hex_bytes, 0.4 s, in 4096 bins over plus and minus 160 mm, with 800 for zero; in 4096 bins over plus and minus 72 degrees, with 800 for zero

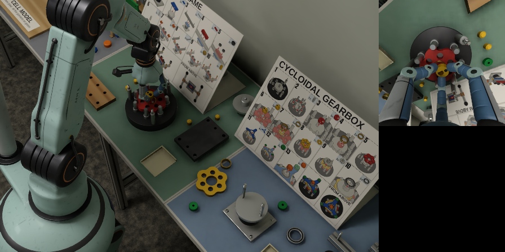R -130 1180 992, 0 100 0, 33 0 94, 21, tips 0 -18 146, 17 10 146, -16 9 146. Base. Camera 1265, 0 81 59, 100 0 0

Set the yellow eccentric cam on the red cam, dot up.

8067FF89F800800800F41800800800800800800800800800800800800
